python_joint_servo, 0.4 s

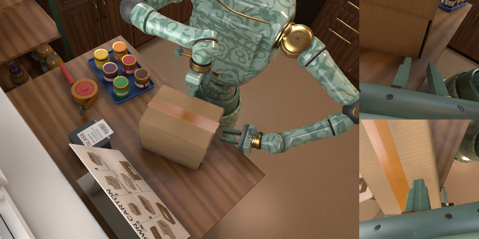R joints 108 6 -82 98 131 -118 29, 427 50 257, 15 3 -99, -96 -23 -15, 0. L joints 59 77 -98 114 -19 30 -132, 362 207 30, 23 -88 -42, -97 -25 0, 30. Torso joints 292. Base. Camera 966 305 1054, -46 -24 -86, -59 80 9
right.servo_j([1.883, 0.096, -1.433, 1.715, 2.288, -2.064, 0.513])
right.gripper.move(0.000)
left.servo_j([1.033, 1.342, -1.706, 1.990, -0.335, 0.519, -2.310])
left.gripper.move(0.030)
torso.move(0.292)
base.move(0.000, 0.000, 0.000)

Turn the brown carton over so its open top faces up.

right.servo_j([1.776, 0.124, -1.474, 1.772, 2.153, -2.014, 0.495])
left.servo_j([1.024, 1.293, -1.701, 2.009, -0.321, 0.433, -2.269])
